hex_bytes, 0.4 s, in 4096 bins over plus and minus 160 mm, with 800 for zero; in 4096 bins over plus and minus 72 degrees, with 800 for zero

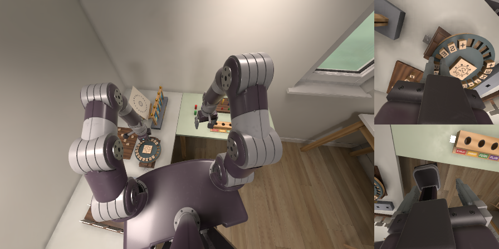R 106 640 384, 0 100 0, 97 0 23, 94. L -266 768 344, 0 100 0, 26 0 -97, 16. Base. Camera 1649, 0 86 52, 100 0 0

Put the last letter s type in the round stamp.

8008008008008008000007FF7FF808800800800ABA800800800
